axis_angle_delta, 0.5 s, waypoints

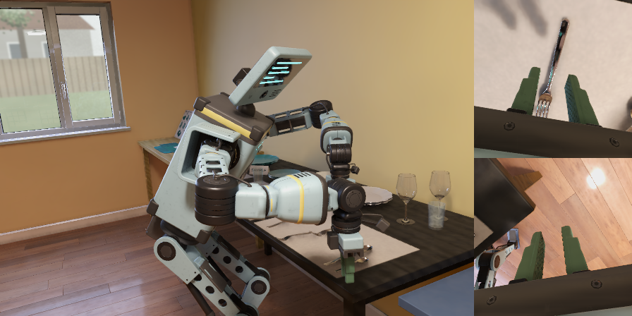R 453 -454 72, 2 1 -100, 21 -98 0, 22. L 458 -3 78, 0 0 -100, 56 -83 -1, 32. Base. Camera 394 -1348 566, -22 95 -21, 98 21 -7

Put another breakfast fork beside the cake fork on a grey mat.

right position: -0.1 0.1 0.0; rotation: -0.26 -0.15 0.95 0.7
left position: -0.1 0.0 0.1; rotation: -0.57 -0.32 -0.75 0.2
base: 0.6 -0.1 -1.0
